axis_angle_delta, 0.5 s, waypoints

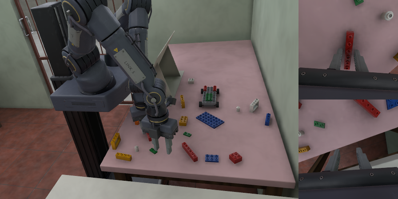R 382 -379 836, 0 0 -100, 96 -27 0, 38. L 271 -193 766, 0 0 -100, -89 -45 0, 27. Base. Camera 571 -1009 1417, -27 82 -50, 96 24 -14

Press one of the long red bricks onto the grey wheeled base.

right position: 0.0 0.0 0.0; rotation: -1.00 0.01 0.06 0.1
left position: 0.0 0.0 0.3; gripper: 0.0
base: 0.0 0.0 0.0
